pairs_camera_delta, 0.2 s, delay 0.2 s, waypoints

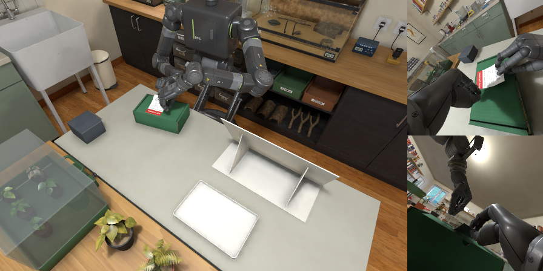R -209 -194 1182, -33 89 -31, -11 -37 -92, 0, tips 15 41 123, 24 51 125, 6 53 124, -10 43 56, -22 42 51. L -166 -141 1109, -12 67 73, 99 1 15, 0, tips 15 -42 124, 22 -51 126, 4 -50 125, -12 -51 121, -27 -53 109. Base. Camera 1660, 1 -67 -75

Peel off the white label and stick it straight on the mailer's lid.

R: position x=+0 y=+0 z=+0 rotation rx=+0.4 ry=-0.1 rz=-0.8 grip=+1 thumb thumb_x=+1 thumb_y=+13 thumb_z=-5 index index_x=-2 index_y=-6 index_z=-4 middle middle_x=+0 middle_y=-5 middle_z=-4 ring ring_x=+0 ring_y=+0 ring_z=+0 little little_x=+1 little_y=-1 little_z=+1 | L: position x=-18 y=+1 z=+2 rotation rx=+0.2 ry=+0.3 rz=-0.1 thumb thumb_x=+1 thumb_y=-3 thumb_z=-1 index index_x=-1 index_y=+3 index_z=-1 middle middle_x=+0 middle_y=+1 middle_z=+0 ring ring_x=+0 ring_y=+0 ring_z=+0 little little_x=+0 little_y=+0 little_z=+0 | base forward=+0 left=+1 turn_left=+0.0
